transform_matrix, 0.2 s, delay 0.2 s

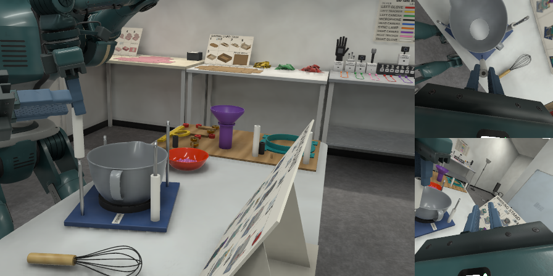R 568 -218 307, 24 97 -1, 69 -16 71, 20. L 420 -88 256, 7 15 -99, 91 -42 0, 18. Base. Camera 1096 -540 439, -58 76 -29, 79 62 4
right matrix: -0.683 0.689 0.242 0.568 0.178 -0.164 0.970 -0.218 0.708 0.706 -0.010 0.307; gripper: 0.020
left matrix: 0.416 0.906 0.072 0.420 0.893 -0.423 0.154 -0.088 0.170 0.000 -0.985 0.256; gripper: 0.018
base: 0.000 0.000 0.000

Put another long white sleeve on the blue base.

left matrix: 0.416 0.907 0.072 0.420 0.893 -0.422 0.155 -0.088 0.171 0.000 -0.985 0.247; gripper: 0.000
